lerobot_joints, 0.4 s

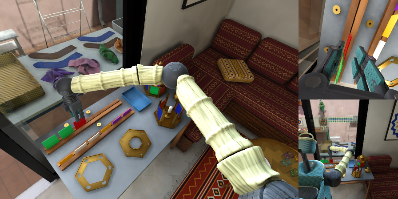R joints 89 22 77 78 -88 -77 139, 852 -11 147, 0 -1 -100, -99 -13 1, 29. Torso joints 762. Base. Camera 278 83 948, 42 -48 -77, -63 -76 13
{"j1.pos": 88.8, "j2.pos": 21.6, "j3.pos": 76.6, "j4.pos": 78.4, "j5.pos": -88.2, "j6.pos": -76.7, "j7.pos": 139.0, "grip.pos": 26, "t1.pos": 761.5, "forward.pos": 0.0, "left.pos": 0.0, "turn_left.pos": 0.0}

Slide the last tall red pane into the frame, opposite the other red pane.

{"j1.pos": 88.5, "j2.pos": 21.0, "j3.pos": 76.2, "j4.pos": 77.5, "j5.pos": -88.2, "j6.pos": -76.1, "j7.pos": 139.0, "grip.pos": 26, "t1.pos": 761.4, "forward.pos": 0.0, "left.pos": 0.0, "turn_left.pos": 0.0}
